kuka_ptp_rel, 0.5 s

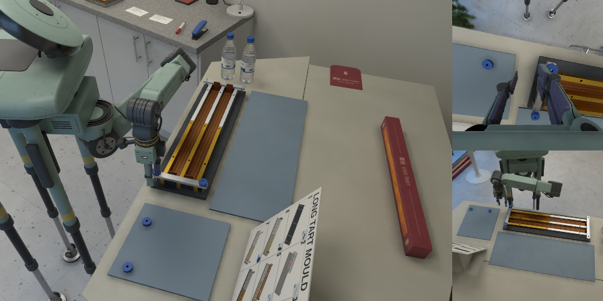R joints -39 116 52 131 45 98 81, 426 -171 103, 0 1 -100, 8 100 1, 38. Torso joints 604. Base. Camera 598 -910 933, 5 72 -69, 100 -1 5

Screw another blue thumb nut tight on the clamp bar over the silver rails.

PTP_REL {A1 22.47, A2 -2.36, A3 10.27, A4 -7.39, A5 9.27, A6 0.26, A7 -43.57}
